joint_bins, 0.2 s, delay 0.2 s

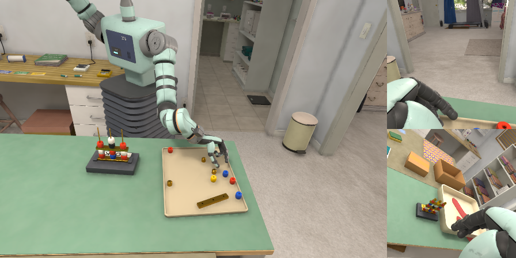R joints 151 47 -85 89 -108 112 -142, 405 4 474, 0 0 -100, 100 0 0, 81, tips 13 -10 103, 18 89 104, 3 90 105. L joints 31 27 51 84 -10 -121 156, 319 719 45, 18 62 -77, 96 -27 0, 18, tips 13 -18 105, 13 -61 106, 5 -36 62. Torso joints 238. Base. Camera 882 936 536, -73 -44 -53, -56 82 9

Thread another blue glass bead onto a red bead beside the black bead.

128 128 128 128 128 128 128 255 128 128 128 128 128 128 128 128 128 133 129 133 114 117 138 131 47 128 125 128 128 131 128 128 128 128 128 128 128 128
